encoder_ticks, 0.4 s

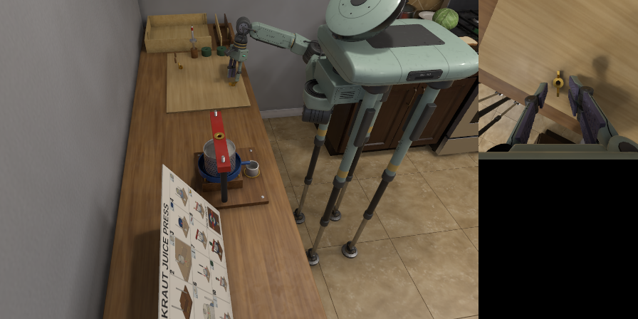R joints 110 99 -72 97 -70 97 -39, 511 -413 64, 19 11 -98, 50 -87 0, 38. Torso joints 610. Base. Camera 706 1000 907, -11 -69 -71, -99 15 1
3304,3178,1225,3149,1249,3148,1609,38,610,0,0,2048

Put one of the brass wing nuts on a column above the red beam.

3306,3158,1203,3173,1227,3122,1629,38,610,0,0,2048
